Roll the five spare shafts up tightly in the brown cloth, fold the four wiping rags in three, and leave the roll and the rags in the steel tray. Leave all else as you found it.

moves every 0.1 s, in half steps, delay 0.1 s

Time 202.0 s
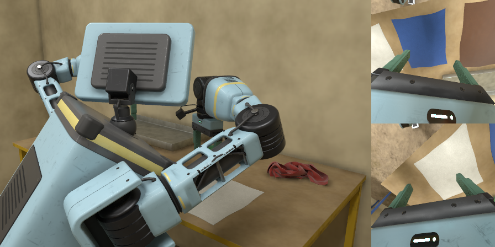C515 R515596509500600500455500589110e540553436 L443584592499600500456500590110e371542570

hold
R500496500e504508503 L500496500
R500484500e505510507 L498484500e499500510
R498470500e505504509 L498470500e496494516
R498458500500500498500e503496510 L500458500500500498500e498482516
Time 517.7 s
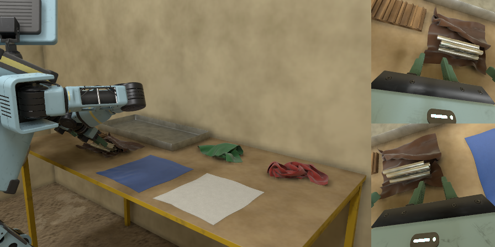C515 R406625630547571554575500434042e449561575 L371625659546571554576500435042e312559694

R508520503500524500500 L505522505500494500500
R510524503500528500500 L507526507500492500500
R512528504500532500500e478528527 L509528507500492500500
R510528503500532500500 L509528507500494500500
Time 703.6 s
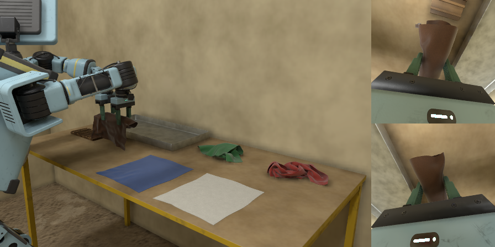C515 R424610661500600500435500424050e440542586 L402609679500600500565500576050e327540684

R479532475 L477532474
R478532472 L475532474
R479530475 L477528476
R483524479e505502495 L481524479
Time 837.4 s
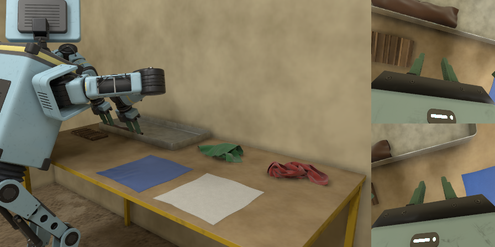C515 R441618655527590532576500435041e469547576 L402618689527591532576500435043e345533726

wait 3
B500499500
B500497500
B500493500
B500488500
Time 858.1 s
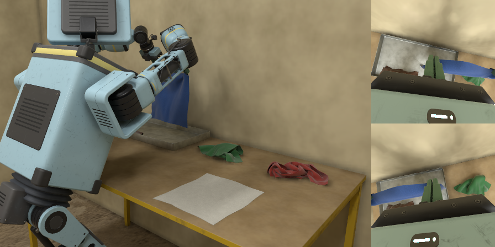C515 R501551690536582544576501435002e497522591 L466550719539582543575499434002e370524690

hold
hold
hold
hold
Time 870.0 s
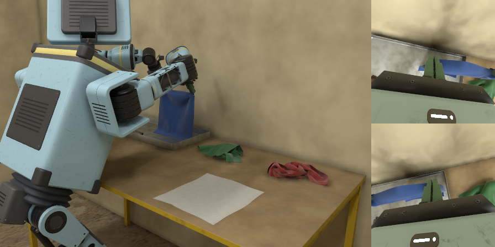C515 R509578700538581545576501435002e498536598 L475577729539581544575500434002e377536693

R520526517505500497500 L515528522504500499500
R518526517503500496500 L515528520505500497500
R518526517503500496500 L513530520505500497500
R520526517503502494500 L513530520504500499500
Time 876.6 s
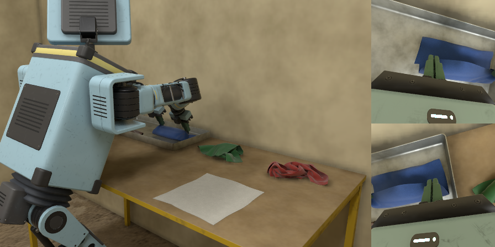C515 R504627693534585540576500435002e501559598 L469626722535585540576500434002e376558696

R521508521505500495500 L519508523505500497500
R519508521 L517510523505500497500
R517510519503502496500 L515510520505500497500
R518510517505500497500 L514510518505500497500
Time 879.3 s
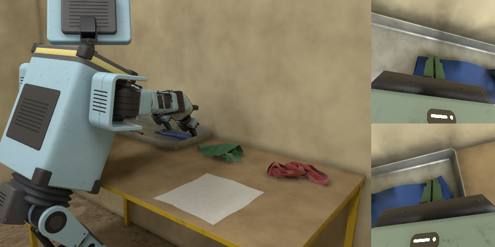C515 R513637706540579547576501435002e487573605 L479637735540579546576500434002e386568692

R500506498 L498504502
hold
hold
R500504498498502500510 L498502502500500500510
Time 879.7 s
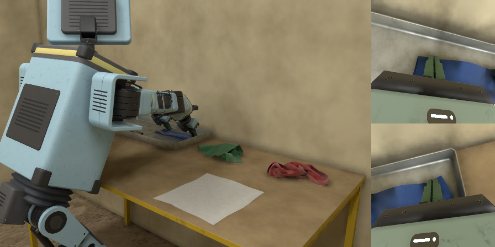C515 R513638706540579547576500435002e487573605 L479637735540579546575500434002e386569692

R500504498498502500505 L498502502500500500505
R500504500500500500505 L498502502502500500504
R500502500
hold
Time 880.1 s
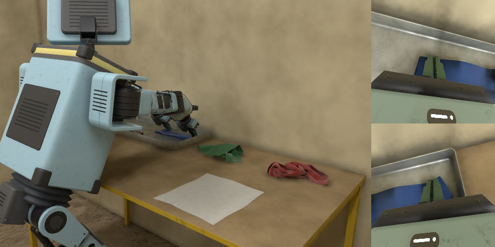C515 R513638706540579547576500435004e486573606 L479638735541579546575500434006e386569692

L500500500
hold
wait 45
R500502500500500500505 L500500500500500500506
R500502498 L498500502
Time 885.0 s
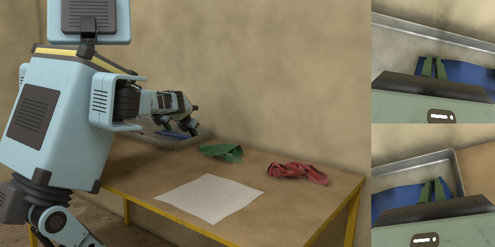C515 R513638705540579547576500435010e487573605 L478638735540579547575500434009e386569692

R503502496498500502510 L497500504500500500506e502492500
R505502497 L495500505
R505502497500500500516 L495500505498498500505
R505502495 L495504503
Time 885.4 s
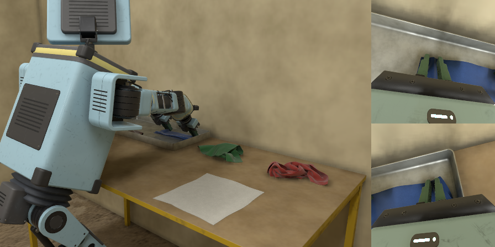C515 R514638705540579546576500435016e487573605 L478637736541578547575500434020e386567692

R505502495500500500505 L495502505500500500505
R505502495 L495502505
R505502495 L493500505
R505502497 L495500503
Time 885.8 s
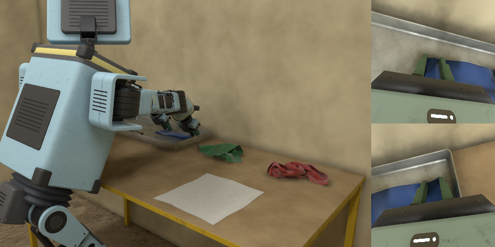C515 R515638704540579547576500435031e490572604 L477638737540579547576500435030e385567692

R505500497 L497500504
R504494499 L500492502
R504486499498500502503 L500484502500500502503
R500478500498500502503e506478501 L500476500498500502500
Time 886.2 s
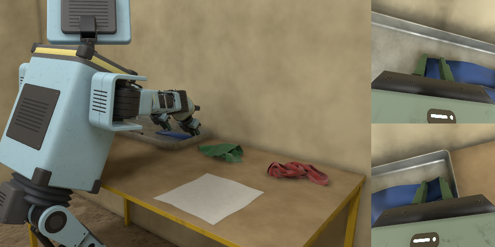C515 R515637703540579547576500435031e490572603 L476637737540579547576500435030e384567693

R498472500500500502505 L500472498498500502504
R493462493497500504500 L495462493497500504500
R490448488495500505504 L490450486495500505505
R485438482493500505500 L485438482493500505500
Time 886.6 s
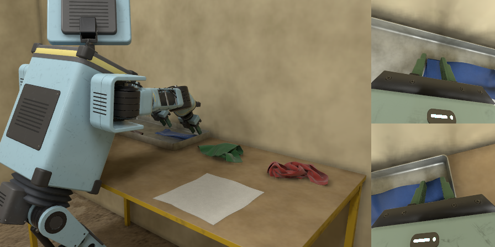C515 R515631703539580545576500435036e493567603 L476631736539580545576500435035e383564694

R481436479491500507500 L481436479491500505500
R483444481493500507500 L485446482493500505500
R488460486495500505500 L490462486495500505500e492470501
R495482491 L495480493
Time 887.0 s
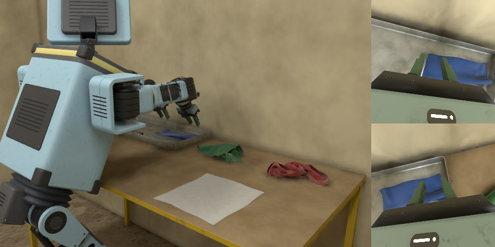C515 R511618699535584541576500435040e499557600 L472618732536584541576500435040e378556695

R498494498498500500503
hold
R500500502500500500500
hold
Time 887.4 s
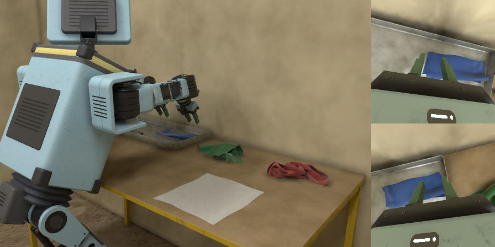C515 R511616698535585540576500435043e499556600 L471616732535585541576500435040e378554695

R500500500
hold
hold
R500514502500500500497
R499530504
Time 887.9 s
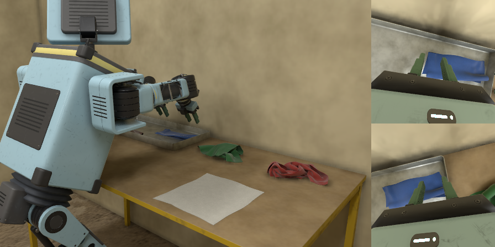C515 R511616698534585540576500435042e499556600 L471615732535585541576500435040e378554695

R499550508502500498500
R499562510502500498496
R497564508
R495556505
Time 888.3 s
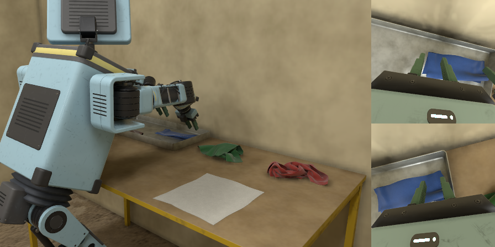C515 R511627699535584541576500435036e496562601 L471616732535585541576500435040e378554695

R492542497
R488526488498500502500e504502499
R486514484
R486508484
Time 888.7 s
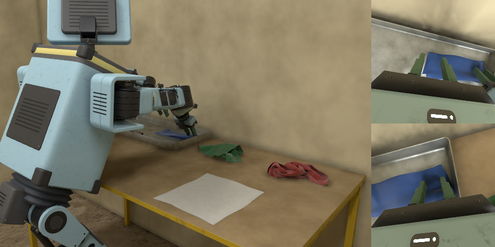C515 R509635698534585540576500435036e494567602 L471616731535585540576500435040e378554695

R485504482498500502500
R486504482
R484504484498500502500
R485504482
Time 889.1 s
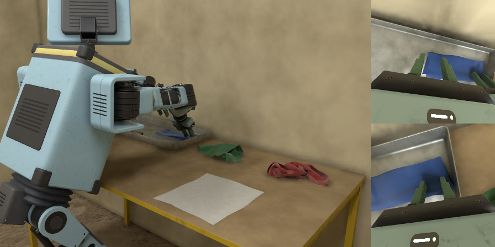C515 R505636694534586539576500435036e498565600 L471615732535585541576500435040e378554695

R486502484500500502500
R486500484498500502500
R490494488
R493484491
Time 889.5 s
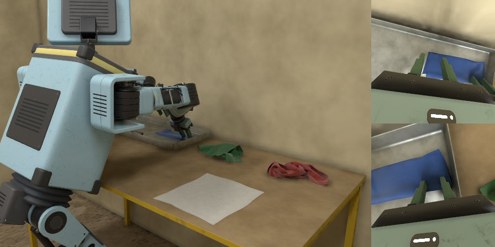C515 R502636691533586538576500435036e500564598 L471615732535585541576500435040e378554695

R497468495
R500454500500500502505
R506438503
R510430503500500500500e507458495
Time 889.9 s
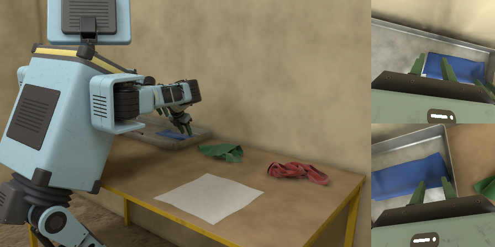C515 R502629690532587538576500435041e502560597 L471615732535585541576500435040e378554695

R508438503e502460498
R506456503
R504478501
R502494500
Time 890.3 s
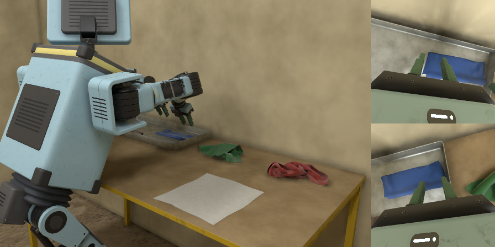C515 R503617691533587538576500435041e503553596 L471615732535585541576500435040e378554695

hold
hold
R499500490 L498498488498500500500
R500498476 L496498473
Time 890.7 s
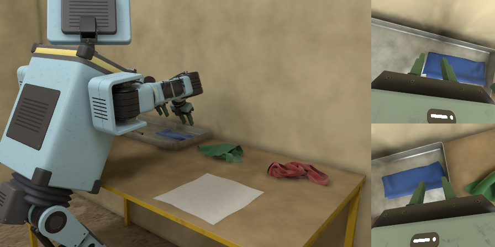C515 R503617691532587538576500435041e503552596 L471616731535585540576500435040e378554695

R501496454 L495498453498500502500
R499496437500500502500 L494498430
R502496419498500502500 L493498412497500504500
R501496409 L490498402e496482499
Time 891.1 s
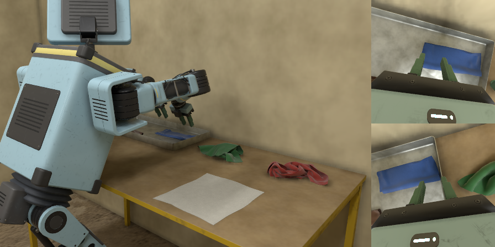C515 R503616680532587538576500435041e510550590 L470615719534586539576500435040e376553696

R500496405498500502500 L489498395495500503500e507480497
R498496405497500504500 L489498395495500503500
R500496405e538482431 L489500395495500503500
R500498405498500502500e532484434 L491498396495500503500
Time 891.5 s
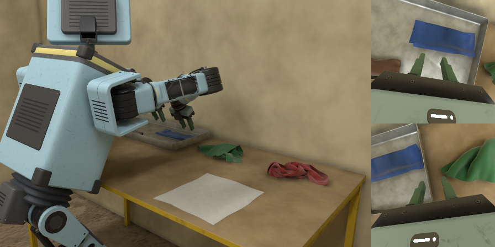C515 R504615660531588537576500435041e520546575 L467615697532587537576500435040e377549695

R498500403495500503500e530488430 L491502396495500503500
R496504402e526494431 L491506396495500503500
R496508400495502503500 L491508394497500504500
R496512402 L491510396497500504500
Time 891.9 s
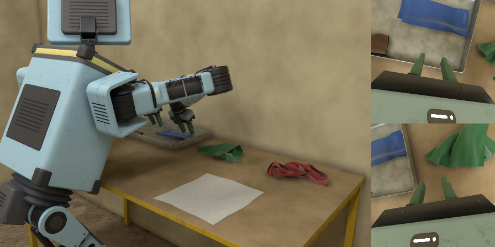C515 R503615639530589535576500435041e527543560 L465615675530589535576500435040e382548694

R496512400495500503500 L491514396495500503500
R494514402 L491514398495500503500
R495512412498500502500 L491512408
R495510424498500502500 L493510420498500502500e549502471
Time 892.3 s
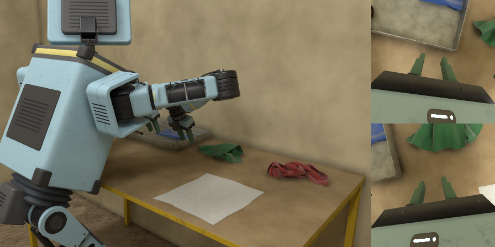C515 R502618618529590534576500435041e532545543 L463618653529590533576500435040e393550689

R498508447 L494508445498500502500
R499506467498500502500 L497506465
R498504486 L498506484
hold
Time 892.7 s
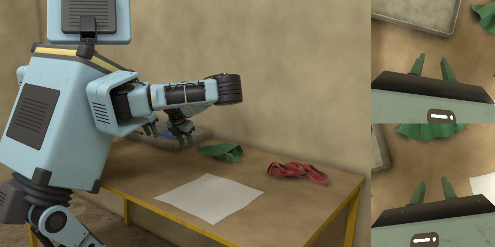C515 R502619607528591532576500435041e533546532 L462619642528590533576500435040e401551684

R500500500
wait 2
B500499500
B500495500
B500491500
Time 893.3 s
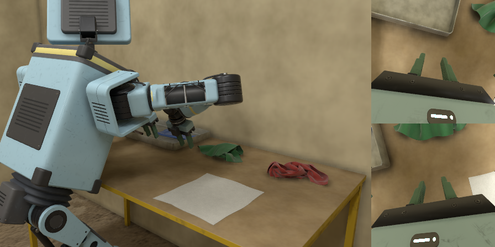C515 R502619607528591532576500435041e533546531 L462619642528590532576500435040e402551684

B500488500
B500484501
B500481501
R500500500 B500478501
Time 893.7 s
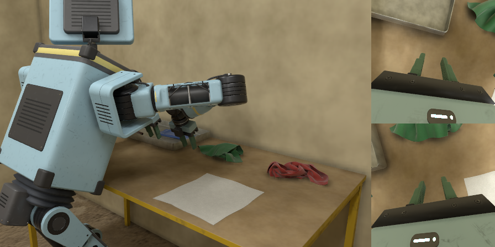C515 R506619604528591532576500435041e536546528 L466619639528590532576500435040e406551681

B500475500
B500472501
B500470501
B500468501
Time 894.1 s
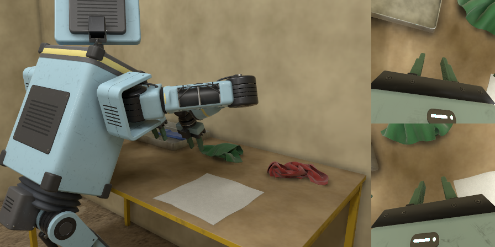C515 R514619597528591532576500435041e544546521 L473619632528590532576500435040e413551674

B500466501
B500464501
B500462501
B500461501
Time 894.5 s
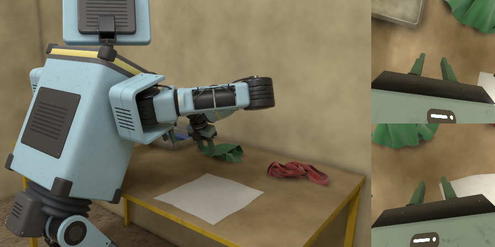C515 R524619588527591532576500435041e555546512 L484619623528590533576500435040e424551664

B500461501
B500461501
B500461501
B500461501
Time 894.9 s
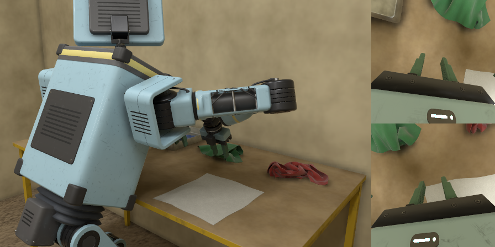C515 R537619577527591532576500435041e568546502 L497619612528590533576500435040e436551653

B500462501
B501463501
B501464501
B500465501
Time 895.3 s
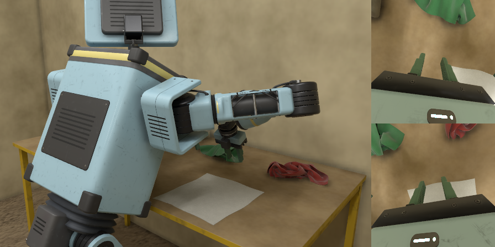C515 R550619567527591533577500436041e581546491 L509619601527590533577500436040e449551642

B500467501
L498498500 B500470501
B500473501
B500475500
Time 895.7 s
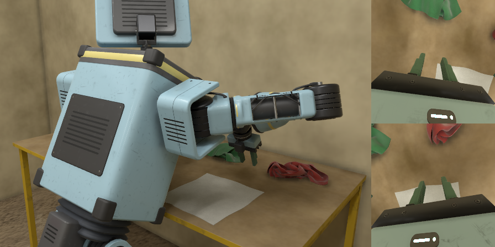C515 R561619558527591533577500436041e592546483 L520619592527590533577500436040e459551633

B500478500
B500481500
B500484501
B500488501
